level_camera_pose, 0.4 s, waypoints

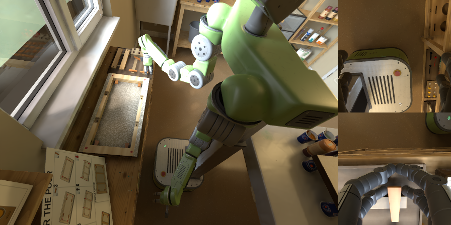R -38 825 939, 14 99 -1, -4 0 -100, 0, tips 18 -5 147, 18 8 147, -18 17 146, -18 -19 147. L 132 1064 82, 0 100 0, -99 0 16, 126, tips 18 74 147, 18 -74 147, -18 -74 147, -18 74 147. Base. Camera 1636, 12 82 56, 99 -14 0
R491706485514599499496500400000t500500500i500500500m500500500r500500500 L533766270500600500401500516126t500500500i500500500m500500500r500500500 B500500500

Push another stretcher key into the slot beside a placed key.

Rt500505498i500495497m500495499r500506498
